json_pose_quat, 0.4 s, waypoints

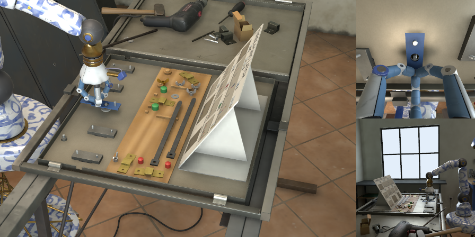R 385 43 926, 0 -1 -100, -49 -87 1, 3, tips 0 -11 131, 7 5 130, -8 5 130. Base. Camera 1014 -1362 2024, -20 77 -61, 97 26 1
{"arm": {"position": [0.385, 0.043, 0.926], "rotation": [0.003, 0.968, -0.252, 0.001], "gripper": 0.003, "thumb": [0.000, -0.011, 0.131], "index": [0.007, 0.005, 0.130], "middle": [-0.008, 0.005, 0.130]}, "base": [0.000, 0.000, 0.000]}

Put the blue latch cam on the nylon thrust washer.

{"arm": {"position": [0.386, 0.043, 0.923], "gripper": 0.000, "thumb": [0.000, 0.001, 0.122], "index": [-0.009, -0.004, 0.115], "middle": [0.009, -0.004, 0.114]}}
